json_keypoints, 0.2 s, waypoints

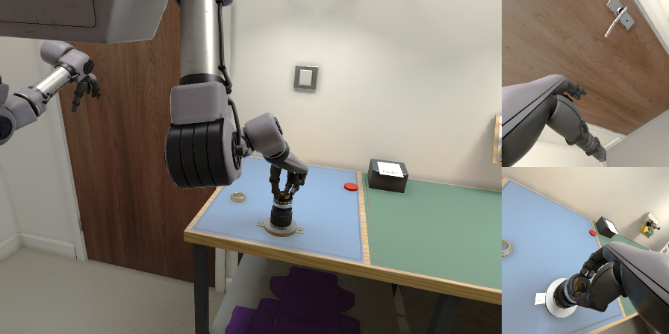R 254 -370 112, 0 0 -100, 85 -53 0, 34, tips 13 21 124, 22 69 125, 5 72 125, -12 43 56, -28 40 51. L 419 353 252, 17 30 -94, -98 -2 -18, 96, tips 15 12 123, 26 -105 124, 5 -106 125, -16 -106 122, -40 -102 103. Base. Camera -574 -470 544, 89 21 -40, 25 -97 5
{"right": {"points": [253.8, -369.8, 232.4, 231.2, -355.9, 112.3, 277.1, -384.5, 112.5], "thumb": [13.3, 21.4, 123.8], "index": [22.5, 68.9, 124.8], "middle": [5.0, 72.1, 125.1], "ring": [-11.7, 42.5, 56.0], "little": [-27.8, 40.5, 50.9]}, "left": {"points": [398.9, 317.3, 364.8, 361.9, 352.1, 241.6, 476.0, 354.2, 262.6], "thumb": [15.0, 12.0, 123.1], "index": [25.9, -105.4, 124.4], "middle": [5.0, -106.2, 125.3], "ring": [-16.1, -106.3, 121.7], "little": [-39.7, -102.0, 103.2]}, "base": [0.0, 0.0, 0.000]}

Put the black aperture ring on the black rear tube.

{"right": {"points": [253.9, -369.9, 230.0, 237.6, -359.9, 109.9, 270.7, -380.7, 110.1], "thumb": [15.6, 27.4, 122.8], "index": [22.7, 68.5, 124.8], "middle": [5.0, 68.5, 124.6], "ring": [-11.7, 42.6, 55.9], "little": [-27.6, 40.5, 50.8]}, "left": {"points": [398.9, 317.5, 364.8, 361.9, 352.2, 241.5, 476.0, 354.4, 262.5]}}
